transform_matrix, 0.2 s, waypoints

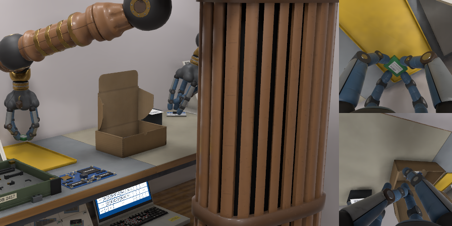R 595 -193 965, 17 30 -94, 29 89 34, 0, tips 0 27 160, 32 6 190, -1 36 190, -32 3 190. L 819 381 868, 0 0 -100, -42 91 0, 34, tips 0 28 176, 32 0 178, 0 -25 176, -32 0 178. Base. Camera -1118 915 1412, 83 -51 -23, -52 -85 1
right matrix: -0.943 0.289 0.165 0.595 0.328 0.895 0.303 -0.193 -0.060 0.340 -0.939 0.965; gripper: 0.000; thumb: 0.000 0.027 0.160; index: 0.032 0.006 0.190; middle: -0.001 0.036 0.190; ring: -0.032 0.003 0.190
left matrix: -0.907 -0.421 -0.001 0.819 -0.421 0.907 0.001 0.381 0.000 0.001 -1.000 0.868; gripper: 0.034; thumb: 0.000 0.028 0.176; index: 0.032 0.000 0.178; middle: 0.000 -0.025 0.176; ring: -0.032 0.000 0.178
base: 0.000 0.000 0.000

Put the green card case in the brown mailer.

right matrix: -0.943 0.289 0.166 0.595 0.328 0.895 0.303 -0.193 -0.061 0.341 -0.938 0.965; thumb: 0.000 0.028 0.160; middle: -0.001 0.034 0.189; ring: -0.033 0.003 0.190
left matrix: -0.863 -0.506 0.000 0.793 -0.506 0.863 0.000 0.344 0.000 0.000 -1.000 0.911; gripper: 0.019; thumb: 0.000 0.024 0.175; index: 0.019 0.000 0.173; middle: 0.000 -0.019 0.173; ring: -0.019 0.000 0.172
